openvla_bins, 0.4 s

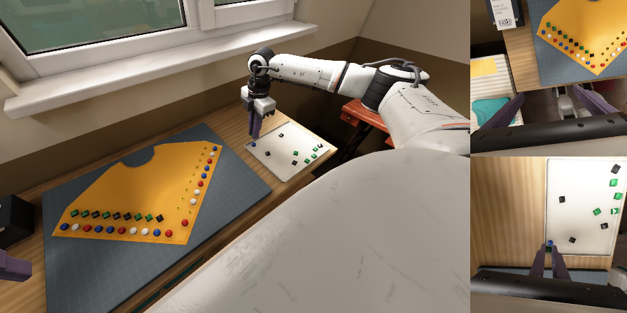R 71 -88 679, 0 65 76, 51 65 -56, 15. L -346 186 212, 0 65 76, 80 -46 40, 128. Base. Camera 1322, 0 -65 -76

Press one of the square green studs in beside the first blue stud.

64 131 115 128 123 120 0 128 128 128 128 128 128 255 128 128 128
